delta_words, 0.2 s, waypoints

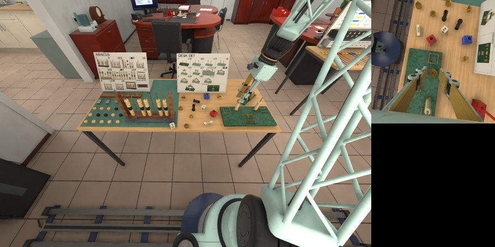R 368 537 649, -21 98 0, -1 0 100, 44. Base. Camera 1447, 0 79 62, 100 0 0

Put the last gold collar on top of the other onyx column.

R left 5 up 20 tipaway 0 B500500500
